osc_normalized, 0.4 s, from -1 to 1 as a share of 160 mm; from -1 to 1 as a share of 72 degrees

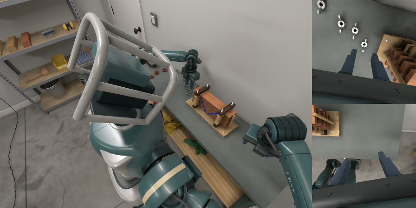R 375 -278 218, 25 7 -97, 26 -97 0, 64. L 499 213 89, 0 1 -100, 0 -100 -1, 34. Base. Camera 6 -294 750, 27 59 -76, 84 -53 -11

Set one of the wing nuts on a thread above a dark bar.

[0.000, 0.000, 0.000, 0.000, 0.000, 0.000, -0.16, 0.000, 0.003, -0.157, 0.000, 0.000, 0.000, 0.39, 0.000, 0.000, 0.000]
